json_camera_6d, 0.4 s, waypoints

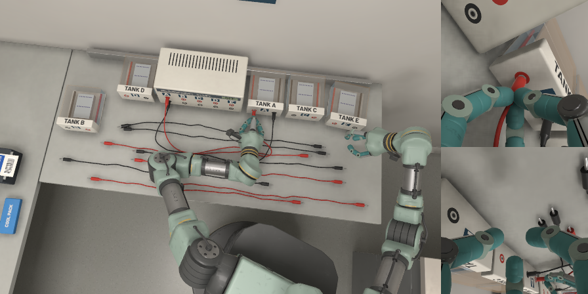R 467 -22 1199, -43 -4 90, -83 42 -37, 25, tips 0 -20 147, 18 11 147, -18 10 146. L 121 -99 1259, 13 -77 63, 6 -62 -78, 1, tips 0 8 145, 8 -5 145, -8 -4 144. Base. Camera 1242, 0 -25 -97
{"right": {"position": [0.467, -0.022, 1.199], "rotation": [0.362, 0.907, 0.213, -0.828, 0.418, -0.373], "gripper": 0.025, "thumb": [0.000, -0.020, 0.147], "index": [0.018, 0.011, 0.147], "middle": [-0.018, 0.010, 0.146]}, "left": {"position": [0.121, -0.099, 1.259], "rotation": [-0.990, -0.138, 0.038, 0.057, -0.624, -0.779], "gripper": 0.001, "thumb": [0.000, 0.008, 0.145], "index": [0.008, -0.005, 0.145], "middle": [-0.008, -0.004, 0.144]}, "base": [0.000, 0.000, 0.000]}

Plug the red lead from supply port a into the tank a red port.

{"right": {"position": [0.467, -0.023, 1.199], "rotation": [0.362, 0.907, 0.213, -0.828, 0.418, -0.374], "gripper": 0.026, "thumb": [0.000, -0.020, 0.147], "index": [0.019, 0.010, 0.147], "middle": [-0.018, 0.010, 0.146]}, "left": {"position": [0.121, -0.113, 1.261], "rotation": [-0.990, -0.135, 0.037, 0.055, -0.621, -0.782], "gripper": 0.000, "thumb": [0.000, 0.006, 0.144], "index": [0.002, -0.001, 0.143], "middle": [-0.004, -0.002, 0.143]}, "base": [0.000, 0.000, 0.000]}
